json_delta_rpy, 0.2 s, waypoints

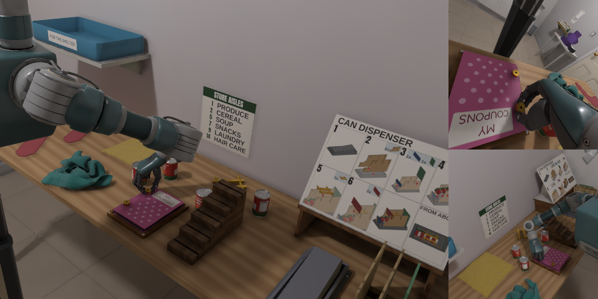R 425 19 44, 0 -1 -100, -93 37 0, 15, tips 15 32 124, 24 63 125, 6 61 124, -10 40 63, -21 39 56. Base. Camera -227 -974 861, 63 62 -47, 73 -68 10

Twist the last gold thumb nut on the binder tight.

{"arm": {"position": {"x": -0.4, "y": -1.3, "z": -0.4}, "rotation": {"roll": 0.0, "pitch": 0.0, "yaw": -9.5}, "grip": 0.00, "thumb": {"thumb_x": 1.9, "thumb_y": 18.6, "thumb_z": -6.4}, "index": {"index_x": -2.4, "index_y": -10.3, "index_z": -3.6}, "middle": {"middle_x": -0.2, "middle_y": -8.3, "middle_z": -3.6}, "ring": {"ring_x": 0.0, "ring_y": 0.0, "ring_z": -2.3}, "little": {"little_x": 0.4, "little_y": 0.0, "little_z": -2.2}}}
